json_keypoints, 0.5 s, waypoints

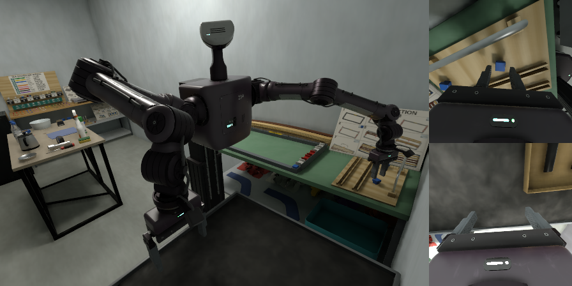R 384 -476 1043, 0 0 -100, 0 -100 0, 110. L 588 438 858, 0 0 -100, -45 -89 0, 40. Base. Camera 708 -632 1441, -69 60 -40, 68 72 -9
{"right": {"points": [384.1, -476.6, 1162.8, 384.2, -411.3, 1043.0, 384.3, -541.3, 1042.6]}, "left": {"points": [587.5, 438.0, 977.6, 574.1, 411.4, 857.6, 601.2, 464.8, 857.7]}, "base": [0.0, 0.0, 0.000]}

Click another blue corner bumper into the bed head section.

{"right": {"points": [387.3, -476.5, 1161.8, 386.9, -411.3, 1041.9, 387.0, -541.3, 1041.6]}, "left": {"points": [590.0, 438.3, 975.6, 576.1, 411.7, 855.6, 603.2, 465.1, 855.6]}, "base": [0.3, 0.1, 0.000]}
